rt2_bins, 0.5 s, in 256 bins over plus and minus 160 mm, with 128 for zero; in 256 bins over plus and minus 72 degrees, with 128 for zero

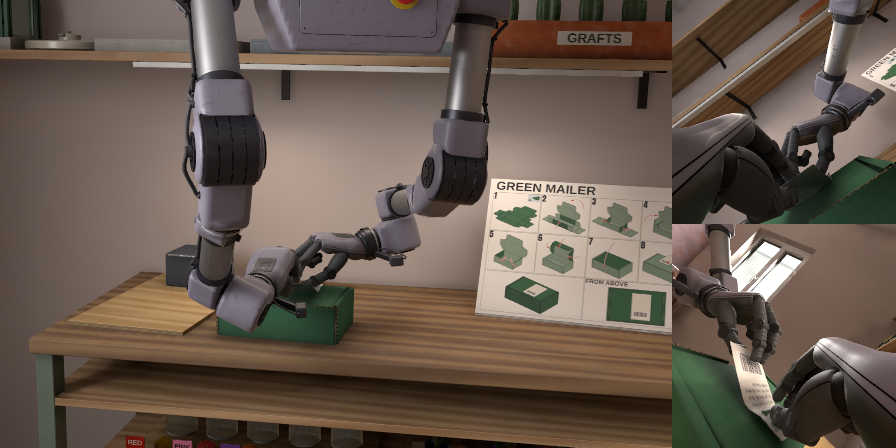R 270 13 88, 0 65 -76, -9 76 65, 4, tips 17 41 122, 22 61 126, 5 61 125, -11 40 66, -27 37 59. L 205 49 105, 75 -39 -53, -47 25 -85, 4, tips 15 -36 124, 21 -55 125, 5 -55 124, -12 -42 56, -28 -39 51. Base. Camera -1328 380 495, 95 -26 -18, -26 -97 2

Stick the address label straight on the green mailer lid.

0 128 128 128 128 128 128 186 126 121 129 128 128 128 128 128 128 128 128 128 128 128 128 113 137 140 128 128 128 204 128 133 128 128 126 128 128 125 129 128 129 134 128 129 134 128 128 128
